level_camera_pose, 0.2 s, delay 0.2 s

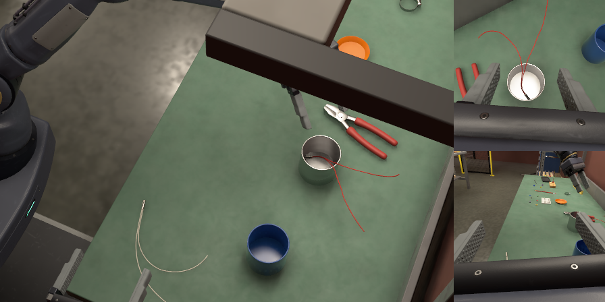R -174 1139 399, 35 7 94, 93 -16 -33, 110. L 191 1211 728, 32 74 -59, -88 0 -48, 70. Camera 2251, 1 88 47, 100 -1 0
R456785350535507594593484467110 L548803432532574441412500452070

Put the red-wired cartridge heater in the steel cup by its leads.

done
